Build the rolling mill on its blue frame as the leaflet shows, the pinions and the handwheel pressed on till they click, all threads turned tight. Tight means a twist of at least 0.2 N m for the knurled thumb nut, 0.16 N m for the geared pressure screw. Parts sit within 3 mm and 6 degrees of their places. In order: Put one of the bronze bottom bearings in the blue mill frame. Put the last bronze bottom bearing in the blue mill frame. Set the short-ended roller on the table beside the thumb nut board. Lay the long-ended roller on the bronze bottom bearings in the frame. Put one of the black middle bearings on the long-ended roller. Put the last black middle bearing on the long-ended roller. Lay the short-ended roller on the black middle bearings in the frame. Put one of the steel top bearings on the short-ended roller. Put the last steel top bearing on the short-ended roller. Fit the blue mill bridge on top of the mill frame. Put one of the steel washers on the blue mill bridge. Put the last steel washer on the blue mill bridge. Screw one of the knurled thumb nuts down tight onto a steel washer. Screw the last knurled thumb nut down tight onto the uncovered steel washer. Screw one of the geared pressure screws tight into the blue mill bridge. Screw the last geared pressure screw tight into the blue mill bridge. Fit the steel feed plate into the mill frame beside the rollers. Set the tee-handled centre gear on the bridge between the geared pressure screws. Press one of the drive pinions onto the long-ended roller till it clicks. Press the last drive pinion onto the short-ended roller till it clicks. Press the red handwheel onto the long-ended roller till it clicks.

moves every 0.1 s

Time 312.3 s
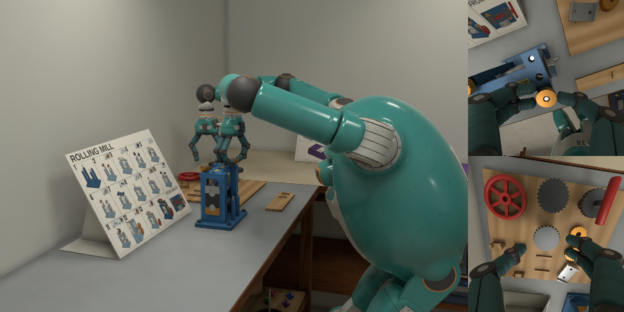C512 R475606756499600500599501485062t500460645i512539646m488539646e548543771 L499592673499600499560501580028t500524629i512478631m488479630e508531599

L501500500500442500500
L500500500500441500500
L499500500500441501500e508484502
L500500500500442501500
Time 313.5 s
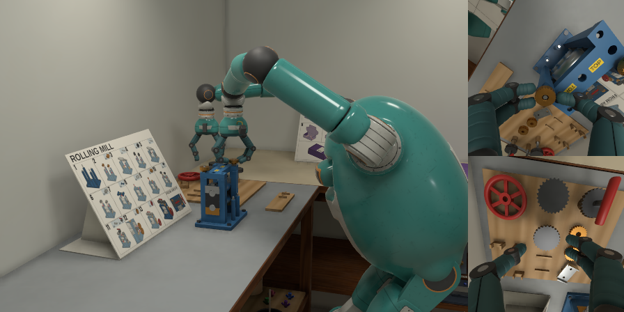C512 R475606756499600500599501485062t500460645i512539646m488539646e548543771 L500592673499600500410499457028t500524629i512478631m488478631e519513604

L499499500500441500500e515484509
L500500500500442500500t500496500i500505500m500504500
L501500500500442500500t500495500m500505500
L500500500500446501500i500505500m500505500
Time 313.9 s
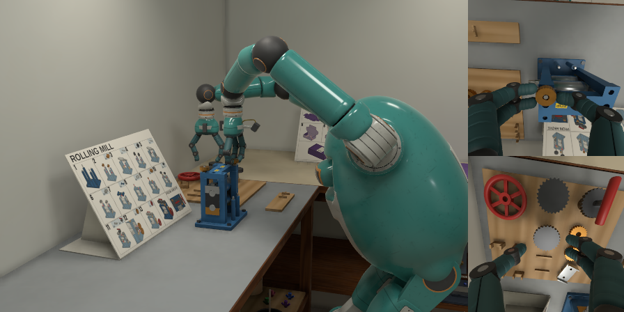C512 R475606756499600500599501485062t500460645i512539646m488539646e548543771 L500592673499600500477499403023t500521629i512481631m488481631e525507609

L500500500500467500500t500499499i500501499m500501499
L500500500500488500500t500494496i500505497m500504497
L500500500t500488493i500509495m500508495
Lt500492496i500507497m500506497
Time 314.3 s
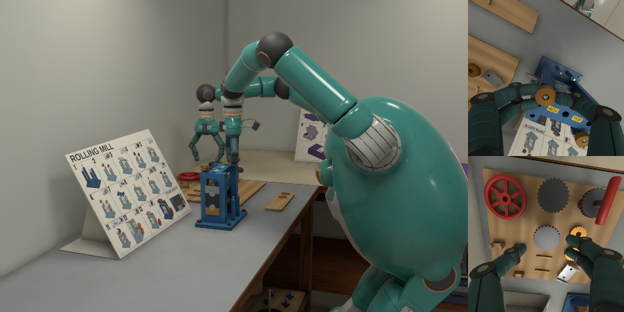C512 R475606756499600500599501485062t500460645i512539646m488539646e548543771 L500592673499600499507500400018t500519628i512483630m488484629e527505610

Lt500492497i500507497m500506498
hold
L500499501500514500500m500505499
L500499501500537500500t500493497
L500499501500552500500i500506498m500504499
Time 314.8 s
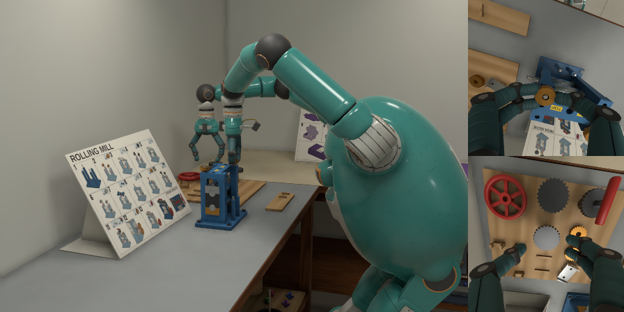C512 R475606756499600500599501485062t500460645i512539646m488539646e548543771 L499592673499600500481499402018t500519629i512483630m488484630e525507609

L500499500500558500500m500504498
L501499500500558499500
L501499500500558499500t500494497
L500499500500558500500t500495497i500506497m500503498e489513494
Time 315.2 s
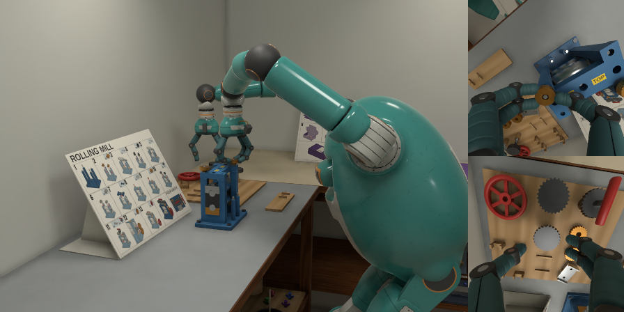C512 R475606756499600500599501485062t500460645i512539646m488539646e548543771 L500592674499600500413499452019t500519629i512482631m488484630e519513604

L500500500500559500500i500505497
L500499499500558500500t500496498i500505498
L500499499500558500500
L500500499500558500500e492512496
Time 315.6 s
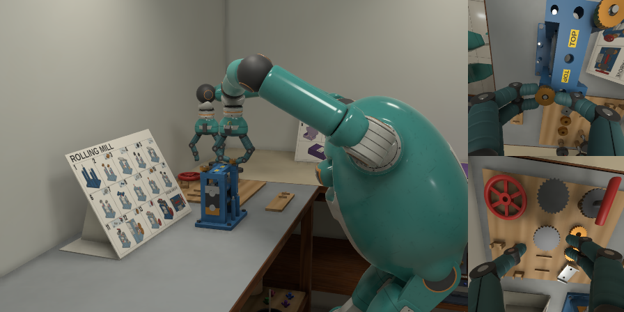C512 R475606756499600500599501485062t500460645i512539646m488539646e548543771 L500592674499600500407499537019t500519629i512482631m488484630e514520601

L500499499500558500500t500495497
L499499499500558500500
L499499499500558500500
L499499499500558500500e494511498
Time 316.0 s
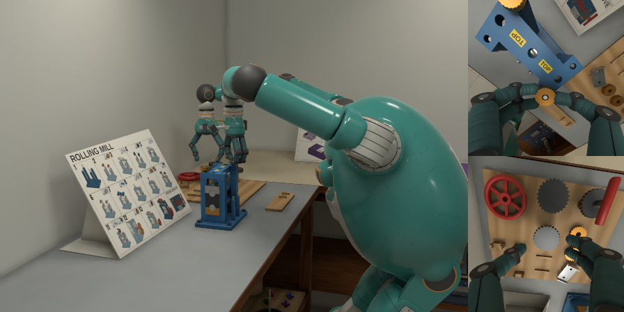C512 R475606756499600500599501485062t500460645i512539646m488539646e548543771 L500592674499600500470500595019t500519629i512483631m488484630e511526600

L499499499500558500500
L498499500500558500500
L498499500500558499500
L498499500500558499500e496510500
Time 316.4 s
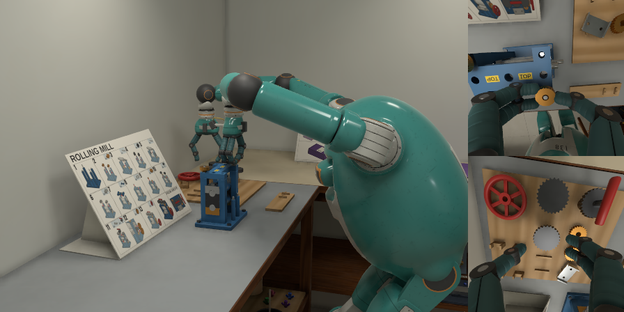C512 R475606756499600500599501485062t500460645i512539646m488539646e548543771 L500592673499600500555501584019t500520629i512483631m488484630e508531599

L498499500500558500500
L498499500500558500500
L499499501500559500500
L499499501500559500500e498507499
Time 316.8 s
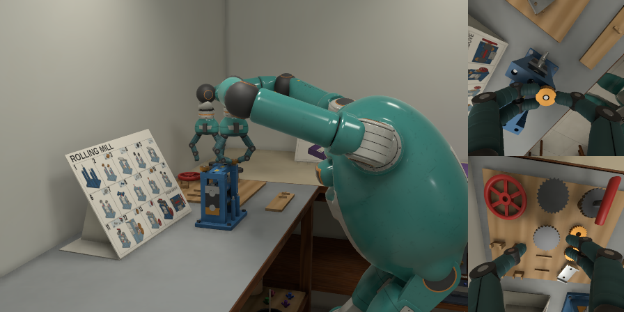C512 R475606756499600500599501485062t500460645i512539646m488539646e548543771 L500592673499600499599501511019t500520629i512484631m488484630e507536599

L499499501500558499500
L499499501500558499500t500497499i500502499m500501500
L499499501500558499500t500501500i500501500m500500501
L499499501500545500500t500501500i500498500m500498500e499502501
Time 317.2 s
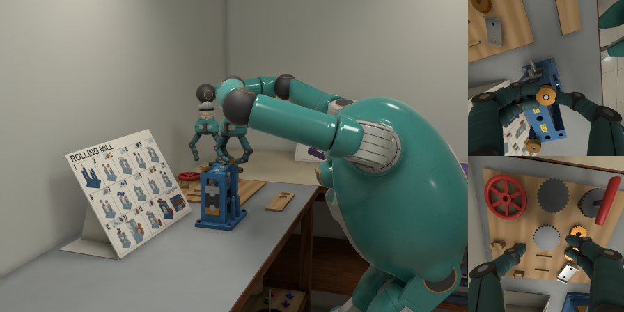C512 R475606756499600500599501485062t500460645i512539646m488539646e548544771 L500592673499600500572500430020t500521630i512483631m488484630e505540599

L500500501500522500500t500502500i500497500m500497500
L500500501500493500500t500503499i500496499m500496499
L500500500500464500500i500497500
L500500500500447500500m500498500
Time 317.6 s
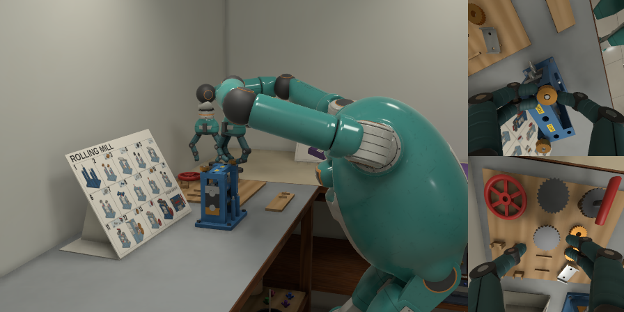C512 R475606756499600500599501485062t500460645i512539646m488539646e548544771 L499592673499600500576501434027t500524629i512480630m488481630e506539599

L501500500500442500500i500498500m500498500
L501500500500442500500t500499500
L500500500500442500500m500498501e504488500
L500500500500442500500
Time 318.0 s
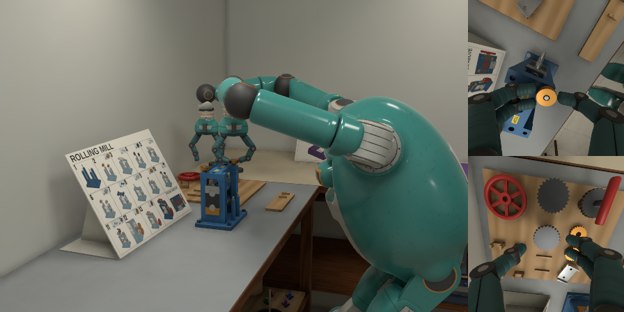C512 R475606756499600500599501485062t500460645i512539646m488539646e548544771 L500592673499600500599501516029t500524629i512478631m488479630e507535599

L500500500500441501500
L500501500500441500500
L500499500500442500500
L500500499500442500500e505487501
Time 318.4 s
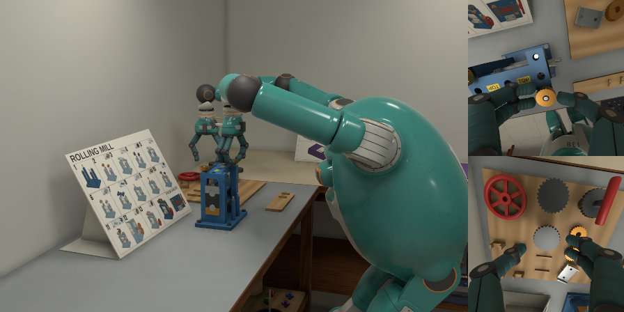C512 R475606756499600500599501485062t500460645i512539646m488539646e548543771 L500592673499600500559501581029t500524629i512478631m488478631e508531599

L500500500500442501500
L500499500500442501500
L500501500500442500500
L500500500500441500500
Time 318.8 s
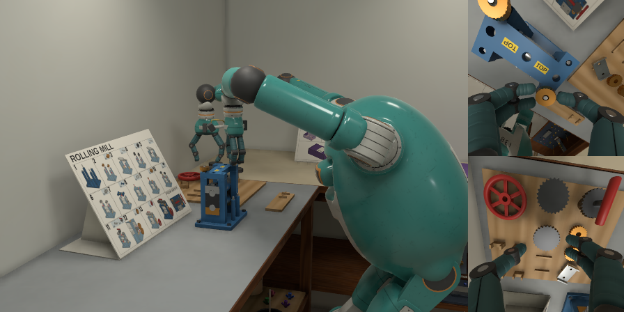C512 R475606756499600500599501485062t500460645i512539646m488539646e548543771 L500592673499600500464500593029t500524629i512478631m488478631e511525600

L500500500500441500500e508486504
L500499500500442501500
L500499500500442501500
L500500500500442500500e510485505
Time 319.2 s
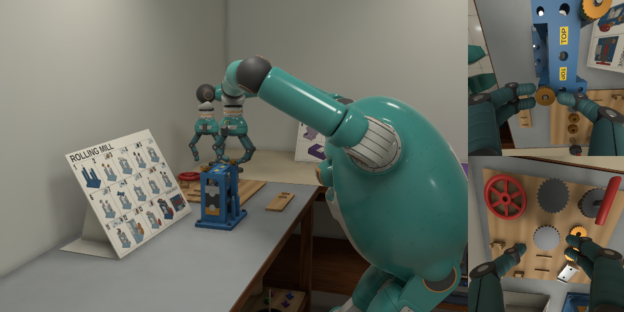C512 R475606756499600500599501485062t500460645i512539646m488539646e548543771 L500592673499600500405499531029t500524629i512478631m488478631e514519601

L500500500500441500500
L500500500500442500500
L500500500500442500500
L499500500500442500500
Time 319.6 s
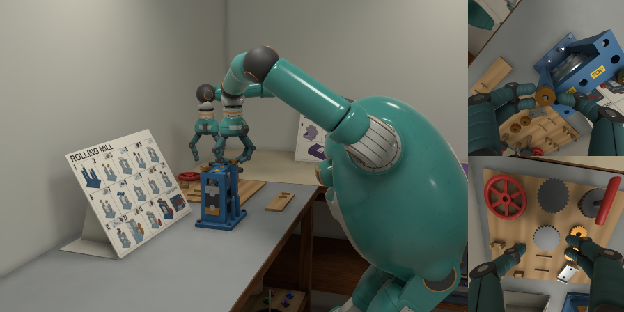C512 R475606756499600500599501485062t500460645i512539646m488539646e548543771 L500592673499600500416499446029t500524629i512478631m488478631e519513604

L500500500500442501500
L500500500500442501500t500494500i500505500m500505500e516484511
L500500500500441500500
L500499500500455500500i500505500m500505500
